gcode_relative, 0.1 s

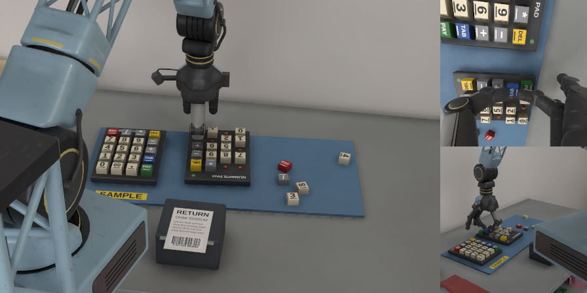R 723 59 59, 1 1 -100, 92 39 1, 15, tips 0 -22 159, 30 95 176, 0 16 161, -30 96 175. Camera -520 -524 998, 75 32 -58, 41 -91 3

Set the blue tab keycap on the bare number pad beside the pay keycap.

G91 G1 X0.0 Y0.0 Z-2.5 A0.0 B0.0 C0.0 S0.1
